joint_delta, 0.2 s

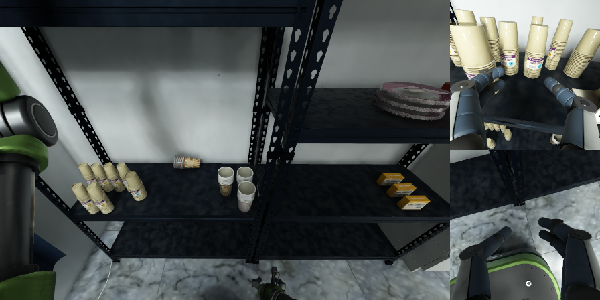R joints -3 -41 126 40 -53 76, 332 -172 432, 52 -12 -84, -18 -98 3, 44, tips 0 -31 145, 12 30 146, -12 31 146. L joints 29 102 94 68 -107 112, 570 321 1403, 97 10 -22, 9 -100 -1, 65, tips 0 41 145, 12 -41 147, -12 -41 146. Torso joints 258. Base. Head 0 38. Camera 118 1 1277, 79 0 -62, 0 -100 0

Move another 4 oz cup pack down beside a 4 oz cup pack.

R501500500501499499501t500500500i500499500m500500500 L418559360370513427501t500500500i500500500m500500500 B500500500
